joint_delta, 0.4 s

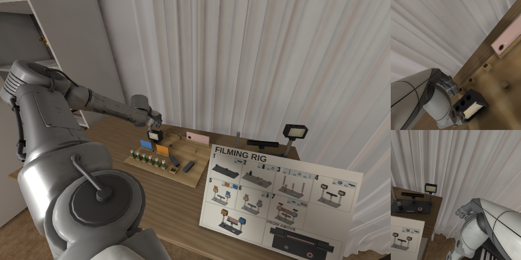R joints 69 57 -33 93 -100 82 -141, 649 -147 320, -10 28 -95, 98 21 -4, 104, tips 9 -10 133, 25 112 135, 7 113 135, -11 113 131. L joints 75 112 -114 101 52 -27 56, 461 786 108, -10 22 -97, -92 -40 0, 45, tips 14 -20 134, 25 -81 135, 7 -81 135, -11 -44 72. Torso joints 667. Base. Head 46 33. Camera 121 71 586, 58 61 -55, 72 -69 0

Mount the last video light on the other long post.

L475481485484445531564499t500500500i500501500m500500500r500500500 B500500500
